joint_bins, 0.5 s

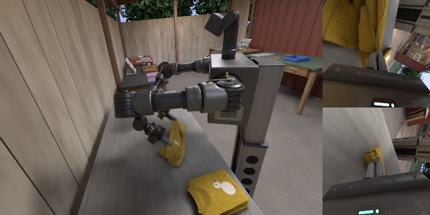R joints 88 8 -129 80 -71 51 63, 376 -155 60, -76 -1 -65, -65 -1 76, 4. L joints 91 18 -122 99 -70 45 76, 332 175 101, -76 -1 -65, -65 -1 76, 5. Torso joints 760. Base. Camera 146 820 680, 28 -85 -45, -96 -27 -9

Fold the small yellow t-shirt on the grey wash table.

125 115 112 103 127 143 109 0 123 112 112 89 124 141 98 0 128 128 128 128
